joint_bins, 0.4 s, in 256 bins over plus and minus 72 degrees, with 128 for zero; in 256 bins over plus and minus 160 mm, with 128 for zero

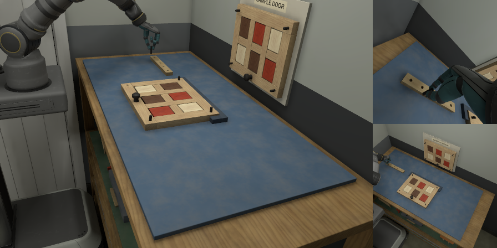R joints -153 -45 -112 97 -84 58 83, 556 152 87, 0 1 -100, 98 -22 0, 0, tips 13 29 105, 14 46 106, 6 37 57. Torso joints 524. Base. Camera 147 -1148 482, 36 79 -49, 92 -39 6

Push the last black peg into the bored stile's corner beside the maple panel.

150 148 131 151 144 141 167 1 129 128 129 128 128 128 128 128 128 128 128 128 128
